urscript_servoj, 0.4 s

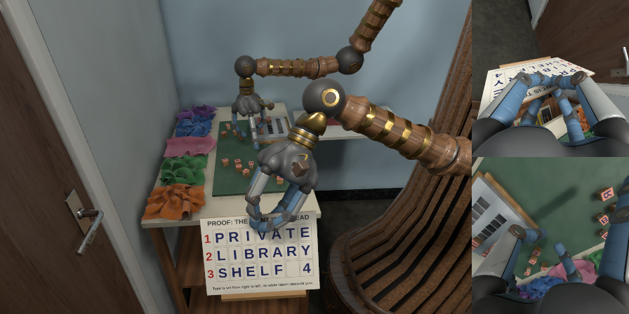R joints 50 21 -64 91 19 -100 4, 627 -261 873, 0 -1 -100, 98 20 -1, 28, tips 0 -23 179, 145 0 158, 0 24 179, -146 0 158. L joints -49 -11 49 125 -19 -88 -141, 587 402 1028, 48 44 -76, 58 49 65, 4, tips 0 12 176, 11 0 175, 0 -12 176, -11 -1 176. Torso joints 556. Base. Camera 575 835 1484, 9 -83 -55, -100 -6 -8
servoj([0.8813, 0.3736, -1.1235, 1.5875, 0.3280, -1.7492, 0.0732]) # right
rq_move(219) # right
set_thumb([0.000, -0.023, 0.179]) # right
set_index([0.145, 0.000, 0.158]) # right
set_middle([0.000, 0.024, 0.179]) # right
set_ring([-0.146, 0.000, 0.158]) # right
servoj([-0.8557, -0.1929, 0.8547, 2.1865, -0.3321, -1.5324, -2.4615]) # left
rq_move(250) # left
set_thumb([0.000, 0.012, 0.176]) # left
set_index([0.011, 0.000, 0.175]) # left
set_middle([0.000, -0.012, 0.176]) # left
set_ring([-0.011, -0.001, 0.176]) # left
set_torso([0.556])
set_base([0.000, 0.000, 0.0000])

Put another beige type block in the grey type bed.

servoj([0.5855, 0.4887, -1.0789, 1.4054, 0.4213, -1.6409, 0.2095]) # right
rq_move(218) # right
set_index([0.146, 0.000, 0.158]) # right
set_ring([-0.145, 0.000, 0.158]) # right
servoj([-0.8560, -0.1948, 0.8533, 2.1874, -0.3328, -1.5322, -2.4599]) # left
rq_move(255) # left
set_thumb([-0.005, -0.009, 0.160]) # left
set_index([-0.024, -0.019, 0.144]) # left
set_middle([0.017, 0.026, 0.141]) # left
set_ring([0.023, 0.014, 0.147]) # left
set_base([0.000, 0.000, -0.0002])
